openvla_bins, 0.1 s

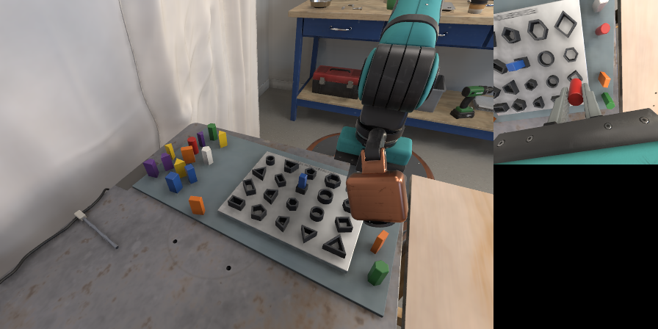R 224 46 497, 6 75 65, 89 26 -38, 22. Camera 1244, -6 -75 -65

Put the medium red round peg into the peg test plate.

119 132 136 128 128 128 1
